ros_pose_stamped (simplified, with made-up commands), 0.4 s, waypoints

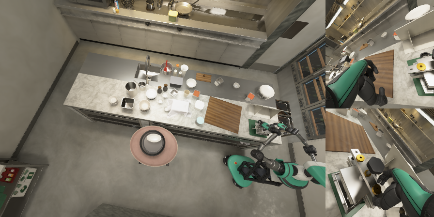R 527 104 234, 0 -1 -100, 86 52 0, 42, tips 15 18 124, 23 75 125, 6 75 125, -10 40 66, -22 39 59. L 465 358 330, 0 1 -100, -92 -39 0, 26, tips 16 -18 106, 17 -76 107, 6 -43 74, -10 -40 66, -21 -39 59. Base. Camera -174 1575 1925, 37 2 -93, 18 -98 5
right_pose: {position: {x: 0.5266, y: 0.1042, z: 0.2339}, orientation: {x: 0.492, y: 0.871, z: -0.002, w: 0.003}}
right_gripper: {position: 0.0421}
right_thumb: {thumb_x: 0.0152, thumb_y: 0.0181, thumb_z: 0.1243}
right_index: {index_x: 0.0233, index_y: 0.0753, index_z: 0.1249}
right_middle: {middle_x: 0.0065, middle_y: 0.0751, middle_z: 0.1250}
right_ring: {ring_x: -0.0098, ring_y: 0.0402, ring_z: 0.0664}
right_little: {little_x: -0.0217, little_y: 0.0389, little_z: 0.0594}
left_pose: {position: {x: 0.4653, y: 0.3581, z: 0.3304}, orientation: {x: -0.832, y: 0.554, z: 0.003, w: 0.004}}
left_gripper: {position: 0.0264}
left_thumb: {thumb_x: 0.0157, thumb_y: -0.0182, thumb_z: 0.1064}
left_index: {index_x: 0.0165, index_y: -0.0756, index_z: 0.1075}
left_middle: {middle_x: 0.0064, middle_y: -0.0434, middle_z: 0.0742}
left_ring: {ring_x: -0.0097, ring_y: -0.0403, ring_z: 0.0657}
left_little: {little_x: -0.0214, little_y: -0.0388, little_z: 0.0591}
base: {forward: 0.0000, left: 0.0000, turn_left: 0.000}

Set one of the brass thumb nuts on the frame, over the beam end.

right_pose: {position: {x: 0.5266, y: 0.1045, z: 0.2335}, orientation: {x: 0.491, y: 0.871, z: -0.002, w: 0.003}}
right_gripper: {position: 0.0324}
right_thumb: {thumb_x: 0.0152, thumb_y: 0.0231, thumb_z: 0.1243}
right_index: {index_x: 0.0233, index_y: 0.0713, index_z: 0.1249}
right_middle: {middle_x: 0.0065, middle_y: 0.0701, middle_z: 0.1250}
right_ring: {ring_x: -0.0099, ring_y: 0.0402, ring_z: 0.0668}
right_little: {little_x: -0.0216, little_y: 0.0389, little_z: 0.0594}
left_pose: {position: {x: 0.4652, y: 0.3581, z: 0.3302}, orientation: {x: -0.832, y: 0.554, z: 0.003, w: 0.004}}
left_gripper: {position: 0.0263}
left_thumb: {thumb_x: 0.0157, thumb_y: -0.0182, thumb_z: 0.1063}
left_index: {index_x: 0.0162, index_y: -0.0762, index_z: 0.1076}
left_middle: {middle_x: 0.0064, middle_y: -0.0434, middle_z: 0.0743}
left_ring: {ring_x: -0.0097, ring_y: -0.0402, ring_z: 0.0652}
left_little: {little_x: -0.0208, little_y: -0.0390, little_z: 0.0584}
